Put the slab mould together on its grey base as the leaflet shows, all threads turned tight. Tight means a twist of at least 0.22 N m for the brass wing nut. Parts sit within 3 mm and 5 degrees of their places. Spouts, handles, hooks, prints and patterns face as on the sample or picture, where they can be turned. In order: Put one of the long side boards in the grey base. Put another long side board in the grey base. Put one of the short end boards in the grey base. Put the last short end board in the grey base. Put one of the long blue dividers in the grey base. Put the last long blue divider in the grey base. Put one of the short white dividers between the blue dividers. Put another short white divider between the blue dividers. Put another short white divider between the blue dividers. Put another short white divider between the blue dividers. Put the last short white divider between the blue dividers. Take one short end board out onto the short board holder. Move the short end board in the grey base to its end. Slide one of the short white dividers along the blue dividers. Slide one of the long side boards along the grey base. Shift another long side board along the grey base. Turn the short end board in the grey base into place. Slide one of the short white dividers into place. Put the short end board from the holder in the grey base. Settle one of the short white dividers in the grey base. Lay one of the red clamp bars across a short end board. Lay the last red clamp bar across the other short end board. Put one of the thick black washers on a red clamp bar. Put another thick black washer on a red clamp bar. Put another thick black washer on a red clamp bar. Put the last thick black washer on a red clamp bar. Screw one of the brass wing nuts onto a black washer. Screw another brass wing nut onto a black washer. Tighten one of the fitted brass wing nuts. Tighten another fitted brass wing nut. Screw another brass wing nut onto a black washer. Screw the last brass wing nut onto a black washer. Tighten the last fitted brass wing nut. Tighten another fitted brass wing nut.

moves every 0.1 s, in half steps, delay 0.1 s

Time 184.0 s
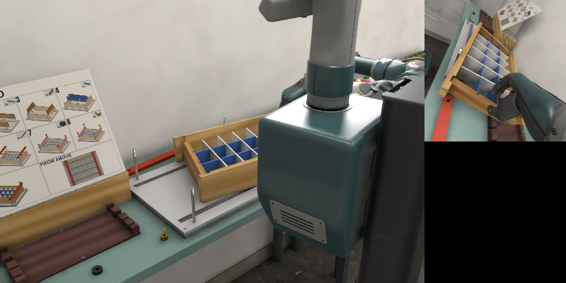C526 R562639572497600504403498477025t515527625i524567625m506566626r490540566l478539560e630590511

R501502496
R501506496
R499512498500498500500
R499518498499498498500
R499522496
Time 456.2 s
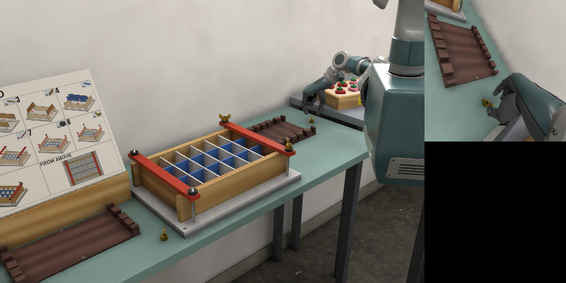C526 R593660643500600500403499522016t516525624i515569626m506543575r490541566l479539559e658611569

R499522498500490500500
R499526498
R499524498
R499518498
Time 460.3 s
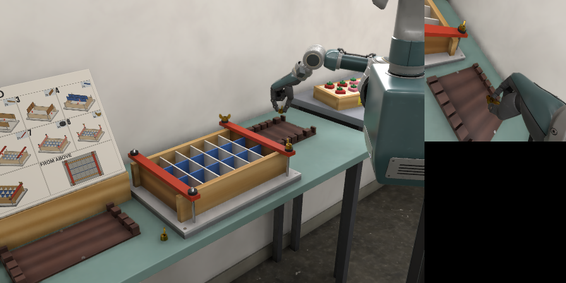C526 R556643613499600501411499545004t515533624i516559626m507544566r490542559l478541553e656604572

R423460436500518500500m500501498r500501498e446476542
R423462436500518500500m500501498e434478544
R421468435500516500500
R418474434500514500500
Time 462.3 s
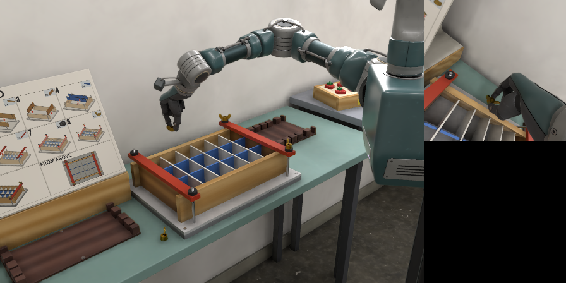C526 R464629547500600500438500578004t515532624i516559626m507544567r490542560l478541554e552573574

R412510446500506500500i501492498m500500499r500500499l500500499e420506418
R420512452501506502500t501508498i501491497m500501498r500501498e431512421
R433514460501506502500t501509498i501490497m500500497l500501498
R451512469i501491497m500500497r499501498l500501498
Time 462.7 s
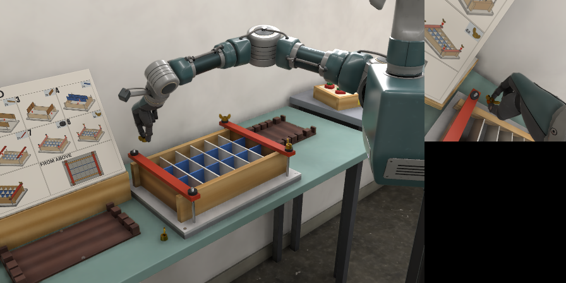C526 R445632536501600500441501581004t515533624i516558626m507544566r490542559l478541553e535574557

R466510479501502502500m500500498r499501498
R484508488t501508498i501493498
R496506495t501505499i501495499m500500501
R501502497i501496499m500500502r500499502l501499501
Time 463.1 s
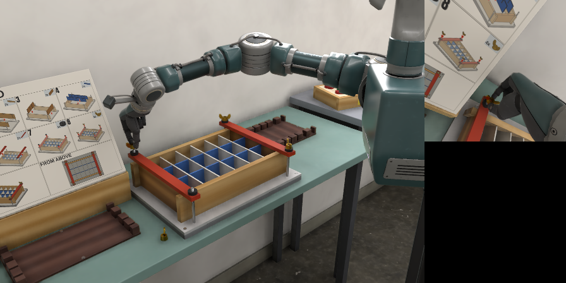C526 R438635532500600500443500582004t515533624i516559626m507544564r490543557l478542552e529577548

R501500497500502500500m500500503l501499502
Rr500499503
hold
hold
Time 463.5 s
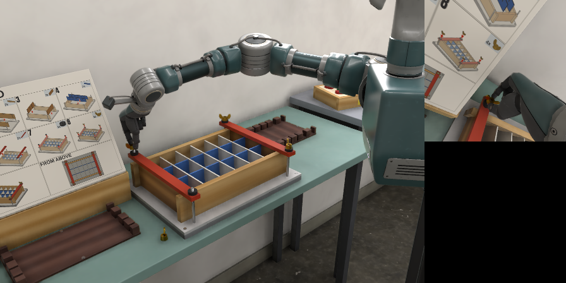C526 R438635532500600500443501582004t515533624i516559626m507544567r490542560l478541554e528578547

Rm499499501l501499501
hold
R504498499
R506498498
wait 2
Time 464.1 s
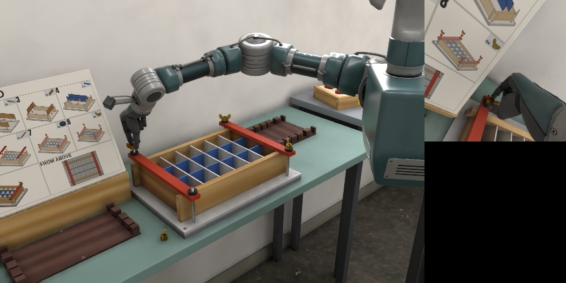C526 R439635532500600500443501582004t515533624i516559626m506543567r490542560l479540555e529577548

hold
R503498497
R503498497501500502500
R505498496504500505500
R506498498504500507500
R506498498
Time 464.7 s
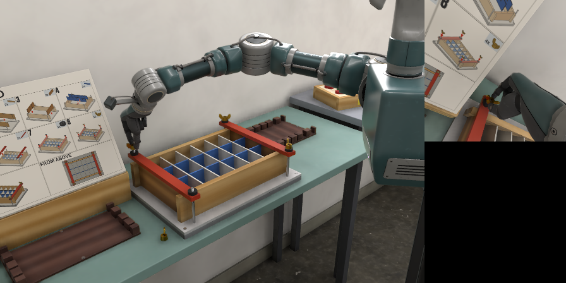C526 R439635532499600501443499582004t515533624i516559626m506543567r490542560l479540555e529577548

R503502497501500504500
R501504497
R501506497
R503506497
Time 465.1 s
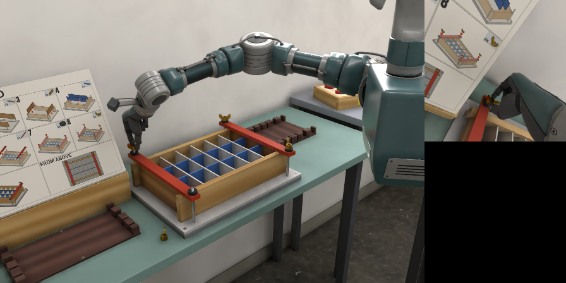C526 R439636532496600502443496582004t515533624i516559626m506543567r490542560l479540555e530578549

R503506497t500505499i501493498
hold
hold
R501498497
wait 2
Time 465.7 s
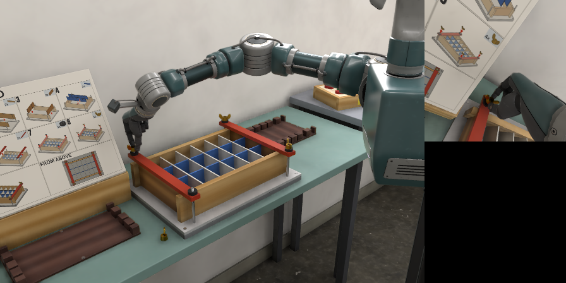C526 R439637532496600502443496582003t515533624i516558626m506543567r490542560l479540555e530578550

hold
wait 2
R502500493505498503500t500503499i500496499
R504502492508498504500t500501500i500499500
R506502492510500505500t500499500i500501500
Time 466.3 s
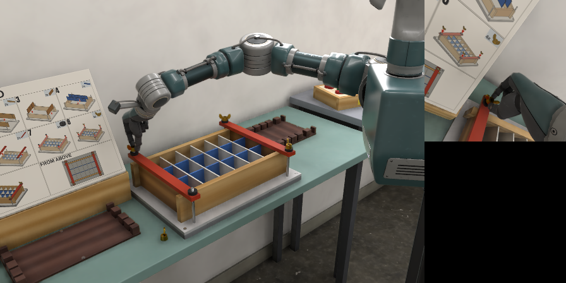C526 R439637532495600504443494582003t515534624i516559626m506543567r490542560l479540555e530578549

R506502492512500505500t500498500
R505502490513500507500t500497500i500501499
R506502492511500507500t500496500i500501499
R506502492510500505500t500493500i499507499m500500502r500500502l500500502
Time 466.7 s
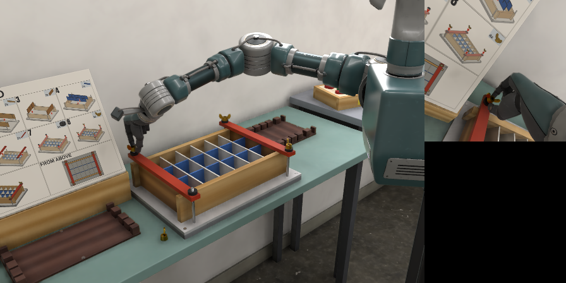C526 R440637531490599512443484581007t515531624i516563626m506543568r490542560l479540555e529578549

R506502494509500503500t500492500i499509499m500499503r500498503
R520500496i499509499m500500505r500498503l500500503
R533498498501498502500t500497500i500504499m500500504r500499503
R536498489i500499500l500500502
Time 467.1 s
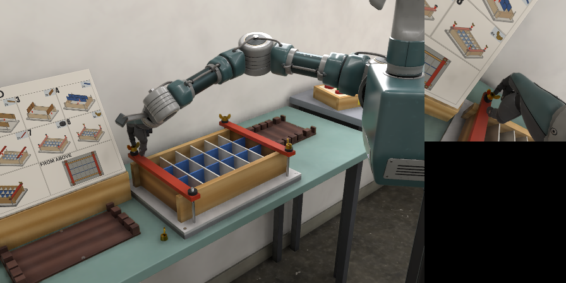C526 R443638530488598517444479580020t515523624i515573625m506543572r490540563l478540557e529578549

R530498474500496500500m500500502r500500502
R513500462i500496500
R498498459500496500500i500494500l501500501e486498477
R483500466i501493500e482498468
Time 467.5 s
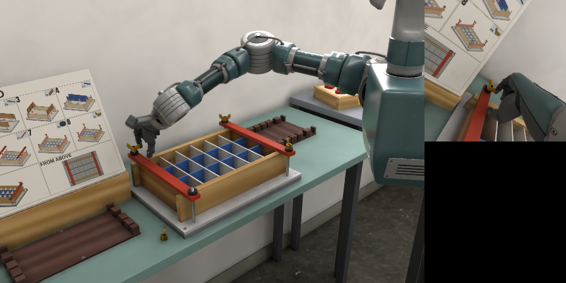C526 R447638526487598517442479579021t515523624i514575626m506543574r490540565l478540559e531577551

R471498476500496500500i501493500l501499501
R466500492i501493499
R465500509500496500500i501496499
R474502525500496500500m500501500
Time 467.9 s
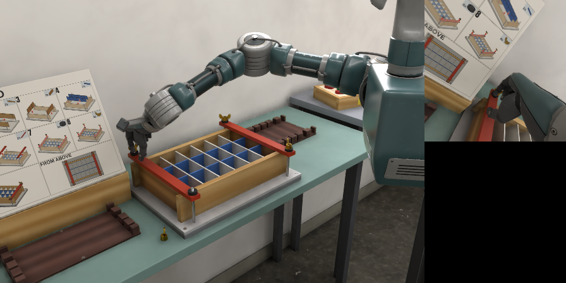C526 R441638522487598517440479577017t515523624i515567625m506543574r490540566l479539560e528577545

R486502536500496500500i501502500
R504502539500496500500i500504501
R520502536500496500500i500505501
R535500525i499506501
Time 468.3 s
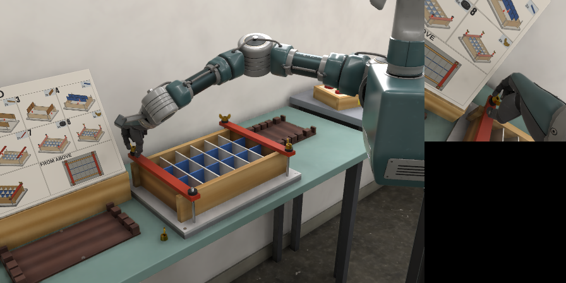C526 R439638528486598516437479575017t515523624i517566625m506544574r490540566l479539560e529578548

R543500511500498500500i498504501
R542498493i498502500e512490517
R532498475502498499500
R516498464501496497500i499497499
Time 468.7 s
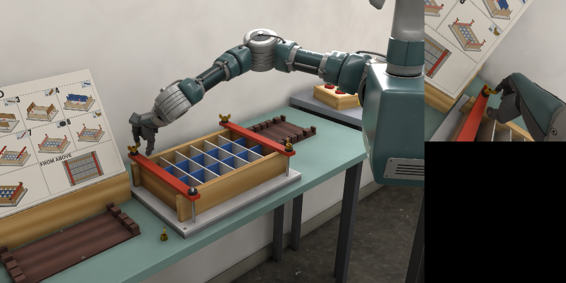C526 R447638531486598516436479574021t515523624i515574626m506544574r490540566l479539560e533577555

R502500460499496498500i500495499
R487500464500496500500
R473500473500496500500i501494500
R465500488500496500500i501494500
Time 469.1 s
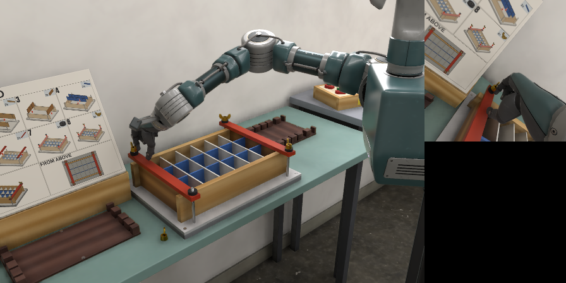C526 R446638524486598516434479572021t515523624i514573625m506544574r490540566l479539560e531576552

R463500503500496500500
R473500521500496500500i501498500
R484500535500496500500i501501500e508500512
R502500539501496502500i500503500e514496523
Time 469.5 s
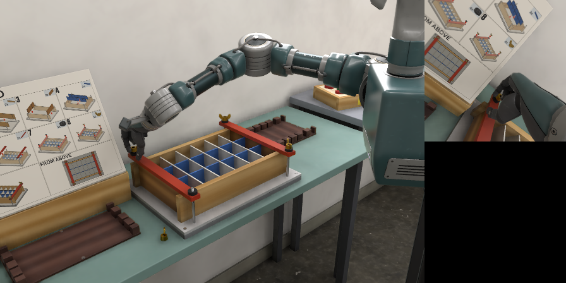C526 R439638525486598515432479570017t515523624i515565625m506544574r490540566l479539560e529578548

R518500536i500505500
R532500528500498500500i499505500
R542500514500498500500i499504500
R542498495500496500500
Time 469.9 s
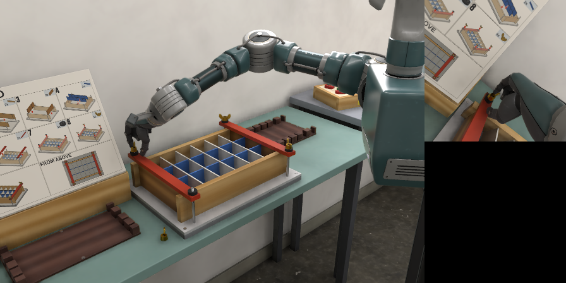C526 R442639531485598515430479568020t515523624i516571625m506544574r490540566l479539560e533577554

R535498477i499499500
R518498465500498500500i499497500
R504500459500496500500i499495500
R488500462e481496472
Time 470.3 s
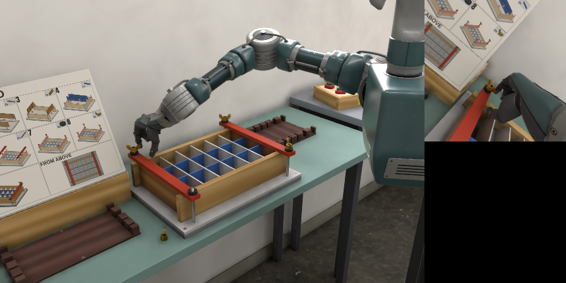C526 R448638528484598514429479567022t515523624i514575626m506544574r490540566l479539560e535577558

R476500472499496498500i501494500e480496471
R466498486i501494499e484504476
R465500501500496500500i501494499
R471502520500496500500
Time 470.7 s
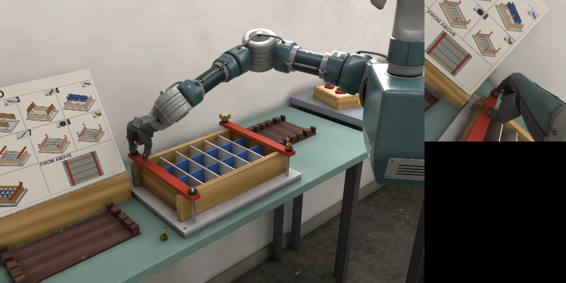C526 R443638523485598514427479565018t515523624i515567625m506544574r490540566l479539560e532576552

R481502531500496500500i500501500
R497502539500496500500i500503501
R515500539500496500500i500505501
R529500533i499506501
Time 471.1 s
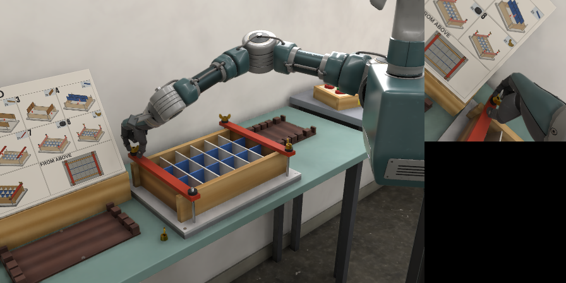C526 R439639528484598513425479563017t515523624i516566625m506544574r490540566l479539560e532577553

R540500521502498499500
R542498501i499501500
R536498482500498500500e510494512
R523498466500496500500e499494498
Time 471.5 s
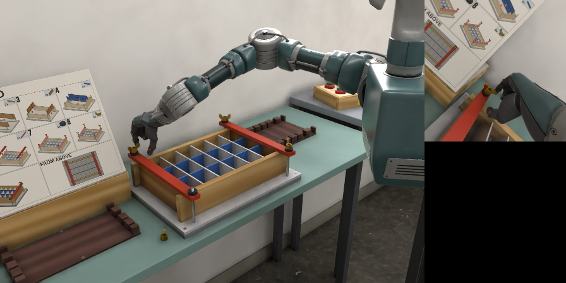C526 R447639532484598513424479562021t515523624i515574626m506544574r490540566l479539560e537577560

R508500460500496500500i500496499e489498487
R490500461500496500500i500495499e483502478
R476498470500496500500
R467498483500496500500i501496500
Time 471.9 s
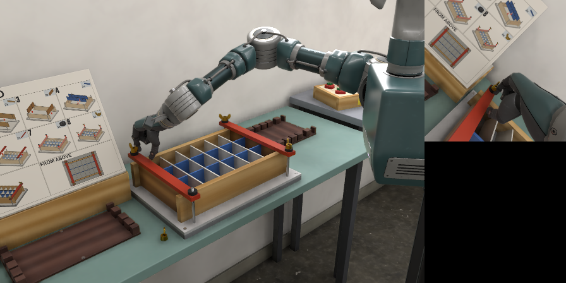C526 R447639525484598513422479559020t514523624i514571625m506544574r490540566l479539560e536576558

R463500497500496500500
R464500513501496502500t508505500
R470502526499496503500t512510500
R486502536t516514500i500504501
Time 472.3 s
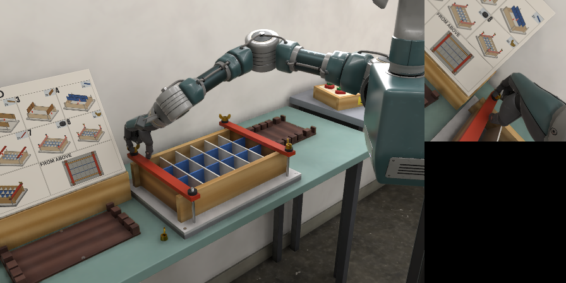C526 R441638526483598513420479557026t504513624i516564624m506544574r490540566l479539560e533577555

R502502541500498500500t518517499i499508501
R520502538t520519499i498511502e524494530
R536502533501502502500t520520498i498511502e527494533
R543500510499500503500t514516497i497503500e524496528
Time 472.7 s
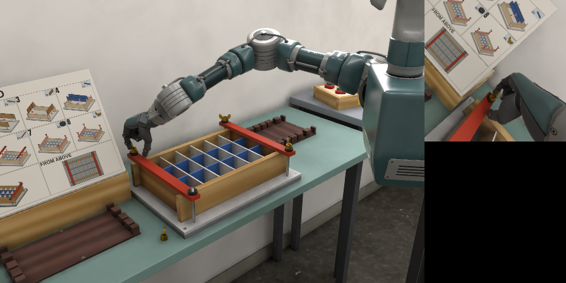C526 R442639531483598512418479554020t516523625i516573626m506544574r490540566l479539560e536577559

R538498488t504505499e513496515
R521498481500498500500t493494501i498497499
R505496490t491491502i500494500
R495494504t492492502i501493500
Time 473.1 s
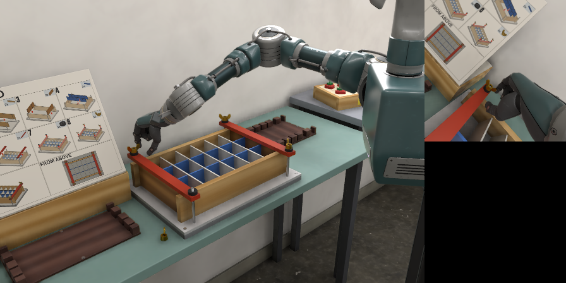C526 R448639531482598512418479553016t521530623i513577626m506544574r490540566l479539560e540576564

R491490511i501492500
Rt498498500i501493499
Ri501497499
R502498499
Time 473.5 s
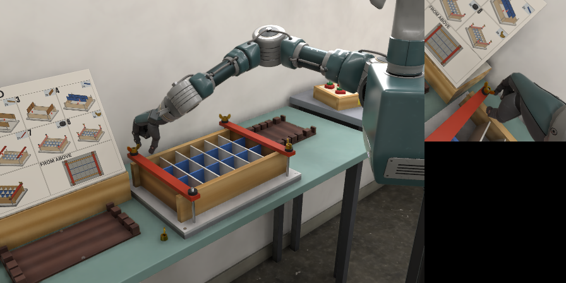C526 R447638533482598511418479553019t515524624i515570625m506544574r490540566l479539560e540576564

hold
Rt500502500i500500501
R501494497t500508499i501493499l500500499
R501488497t501519495i502481495m500500497r500501498l500500498
R501476496t500499500i500499499m500500501r500501500l500501500
R503464489m500500501r500500501l500500501
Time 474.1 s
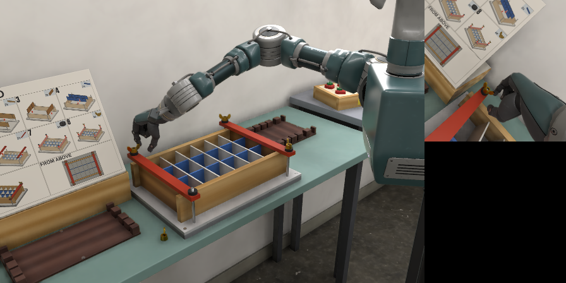C526 R447637533482598512418479553008t516532623i516565625m506544573r490540565l479539559e541576564

R507462475501502497500i499510502
R510470459502502493500i499504501
R514480439502502493500e477480465
R520496423503504491500e468482453
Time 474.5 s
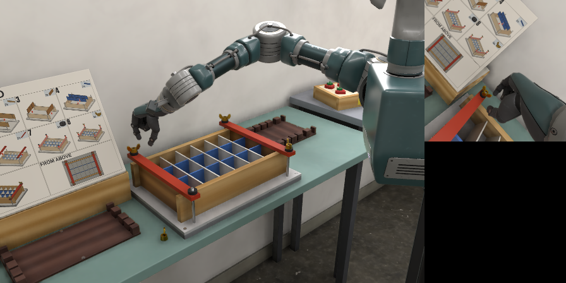C526 R448630528485598512418480554016t515525624i515569625m506544574r490540566l479539560e539572562

R522514409505504488500i500499500
R523526400504502486500
R523538399504502486500
R523542400505500488500e458520425
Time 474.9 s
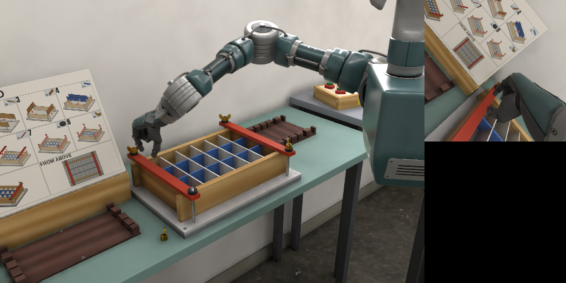C526 R452632510493599515418486555016t515525624i515568625m506544574r490540566l479539560e531571550

R524544402505500488500e463518424
R526546404504500486500e466522420
R527548406504500486500
R524550409504500486500
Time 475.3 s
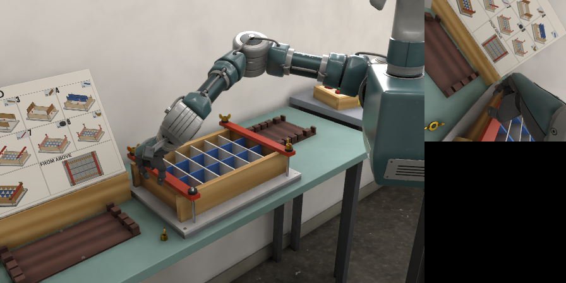C526 R458642489503598518417492555016t515525624i515568625m506544574r490540566l479539560e523575533

R523552419505500488500
R521550433503500491500
R515544453502500493500
R510538472501500496500
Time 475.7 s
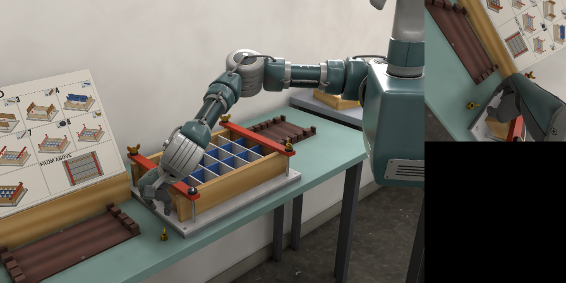C526 R463653471512597521417498555016t515525624i515568625m506544574r490540566l479539560e519583517

R506526486501500497500
R505516494
Re504546511
hold
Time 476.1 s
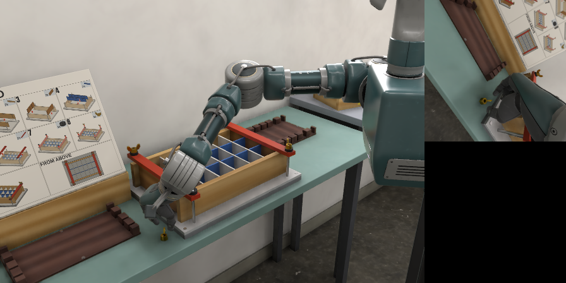C526 R464660467514596522417500555016t515525624i515568625m506544574r490540566l479539560e518588512

hold
hold
hold
hold
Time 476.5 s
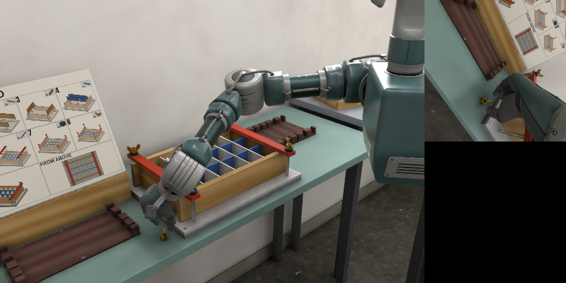C526 R464660468514597522417500555016t515525624i515568625m506544574r490540566l479539560e519593514

hold
hold
R500500500
hold
R502500499
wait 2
R502502499
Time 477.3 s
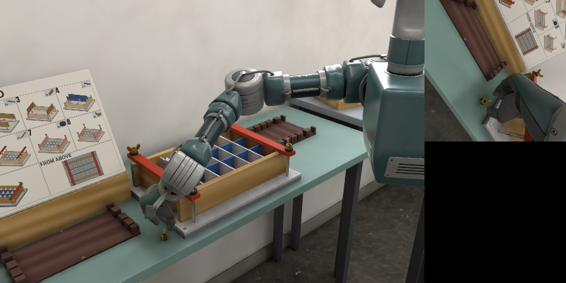C526 R464660468514597522417500555016t515525624i515568625m506544574r490540566l479539560e519593514

R502506499e500516500
R503514497e503526501
R503518497500498500500e506528505
R504520499500496500500e503524501
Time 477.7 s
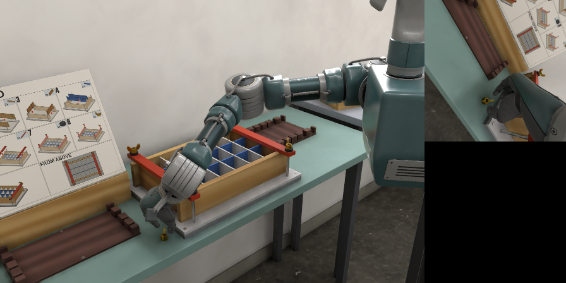C526 R464662468514597522416500555016t515525624i515568625m506544574r490540566l479539560e519596514

R504524499e505528503
R504522499498498501500e505530503
R501514497e504522501
R501510497e504520501
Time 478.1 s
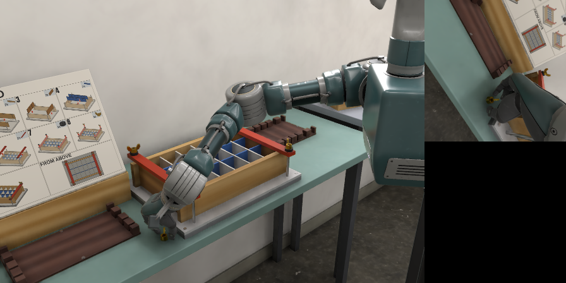C526 R464667468514597521415501553016t515525624i515568625m506544574r490540566l479539560e520602515

Re501514497
R502502499
Rt500501500
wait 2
Rt500505500i500496500
Re504516501
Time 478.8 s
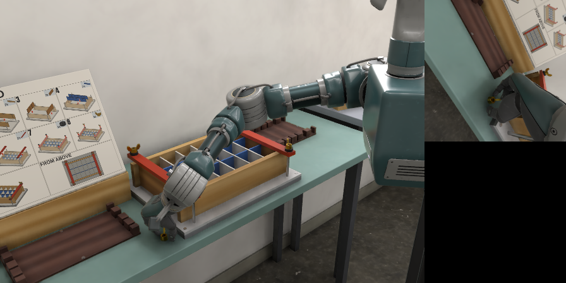C526 R464668467514597521415500553016t515525624i515568625m506544574r490540566l479539560e520604515

Ri500495500
Rt500504500i501495500
Rt500504500i501495500
R504502499i501494500
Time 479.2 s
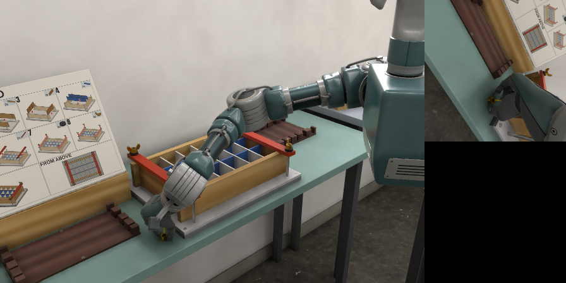C526 R464667467513597521415500553010t515530624i515565626m506544574r490540566l479539560e521606515

Rt500504500i501493500
Rt500504500i501493499
Rt500502500i501491499
Rt500503499i501493498r500500499l500500499
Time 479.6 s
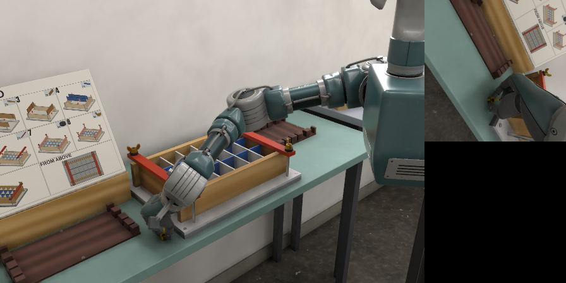C526 R464667468513597521415500553004t515534625i515562627m506544574r490540566l479539560e521606515

Rt501508497i502489496m500500497r500500497l501500498
Rt501510497l501500497
Rt501511497i502490497m500500497r500500497
Rt500510497m500500497r500500497l501501497e501510497
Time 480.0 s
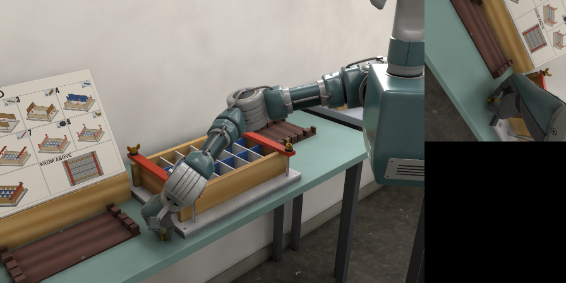C526 R464667468513597521415500553003t515534624i516560626m506544572r490540564l479539558e521606515

Rt500509497m500500497r500500497
Rm500500497r500500497l500500498
Rm500500497r500500497l500500498
hold
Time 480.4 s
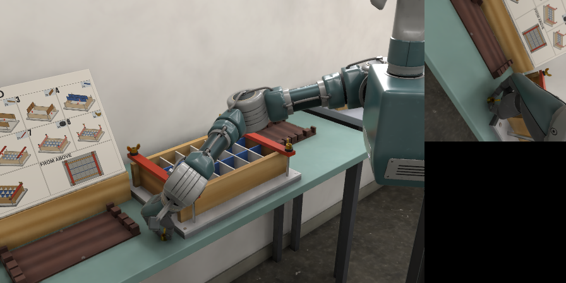C526 R464667468513597521415500553003t515534624i516560626m506544568r490540560l479539555e521607515

Rt501509498m500500497r500501497l500501498
hold
Ri501490497m500500497l500501498
hold
Rm500501498r500502499l500501499
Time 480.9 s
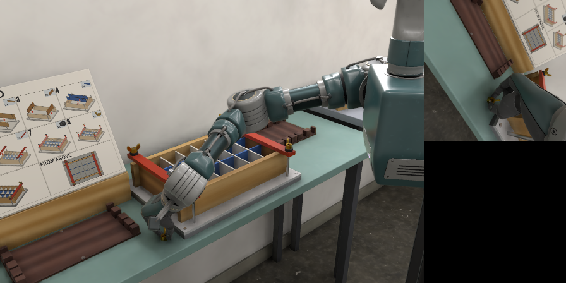C526 R464667468513597521415500553003t515534624i516559626m507544565r490541557l478540552e521607515

R504502499
R502498499
R502490499
R502476499t501508498i501491498r499501500
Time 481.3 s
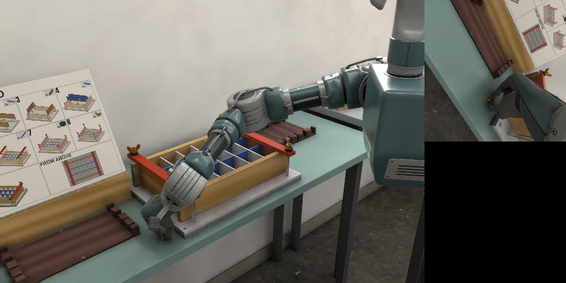C526 R464667468514597521415500553004t515534625i516559626m507545563r490542556l478541551e521607515

R502458499t501506498i501494498m500500501r499500501l501500501
R502442499m500499503r500499502l501499502
R502428499i501494498m500499504r500499503l501499503
R501416497
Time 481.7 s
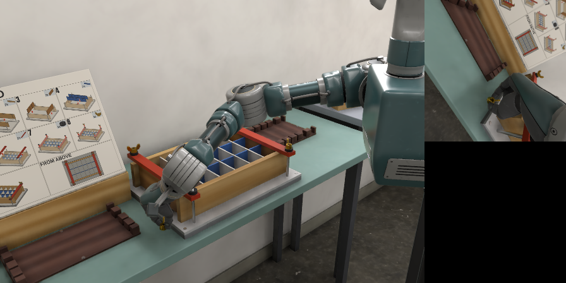C526 R464657468514597521415500553004t516534624i516560626m507544565r490542558l479541552e520603517

R507414502502498499500
R515418508e497442518
R530430516500496500500e499426532
R546446521500490500500
